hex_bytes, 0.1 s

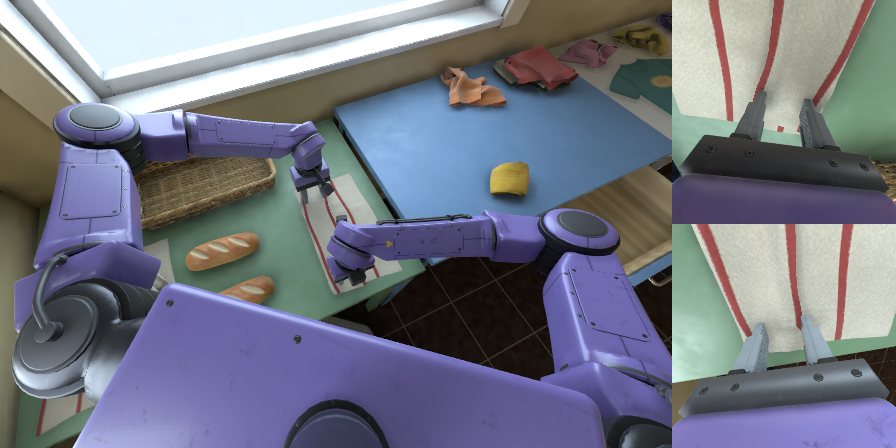R 34 622 174, 2 100 1, 92 -2 38, 43. L -66 622 415, 2 100 1, -92 2 -39, 44. Base. Head 14 63. Camera 1426, 0 89 46, 100 0 0

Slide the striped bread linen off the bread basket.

7FE81680080B80080076A7FF7EB80081480A7FD776800800800800800
